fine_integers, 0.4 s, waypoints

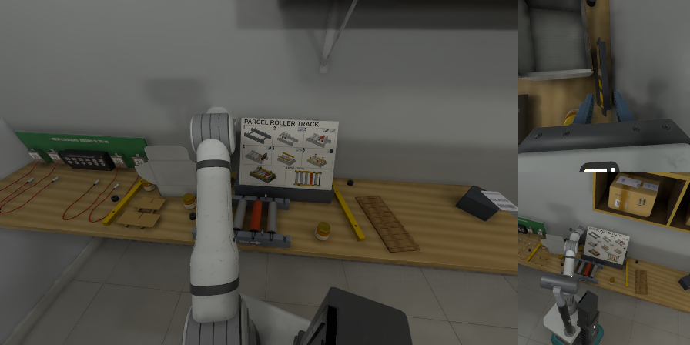R 430 -631 145, 43 -15 -89, 29 -91 29, 34. Base. Head -70 39. Camera -48 69 698, 26 -73 -63, -94 -34 0
42974,-63148,14539,28013,5150,5881,3448,0,0,0,-12262,6765

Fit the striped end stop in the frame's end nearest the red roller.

45977,-64271,8116,28001,5108,5915,3448,-8,0,-4,-12238,6766
